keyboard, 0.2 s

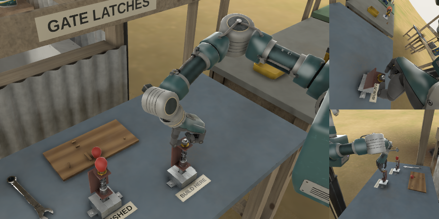R 96 679 714, 0 100 -1, 87 0 50, 18, tips 17 24 107, 17 69 108, 7 44 74, -10 40 66, -21 39 60. Base. Camera 837, 3 61 79, 100 -5 0

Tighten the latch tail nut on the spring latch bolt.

> w1
